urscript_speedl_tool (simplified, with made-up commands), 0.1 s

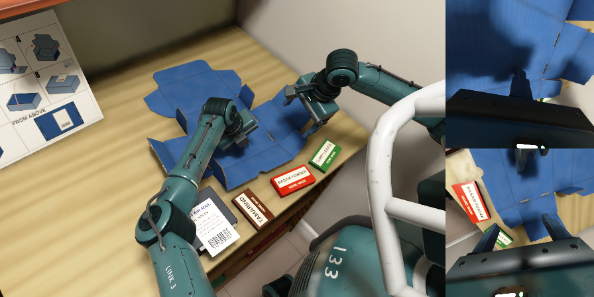R 276 618 568, -11 98 19, -49 -22 84, 90. L 155 732 559, 44 86 25, 75 -51 42, 0. Base. Camera 758, 10 80 59, 99 -13 0

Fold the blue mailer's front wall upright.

right: speedl(in_tool([0.000, 0.000, 0.000, 0.00, 0.00, 0.00]), a=5)
right: rq_move(45)
left: speedl(in_tool([0.000, 0.007, 0.008, -0.01, -0.02, -0.01]), a=5)
left: rq_move(251)
set_base([0.000, 0.000, 0.00])
